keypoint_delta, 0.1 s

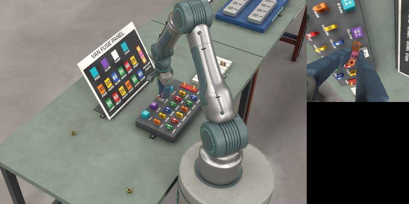R 49 1238 1437, 3 100 6, -40 -5 92, 17. Base. Camera 1346, 0 67 74, 100 0 0

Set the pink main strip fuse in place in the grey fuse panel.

R551501543494500524523499496 B500500500
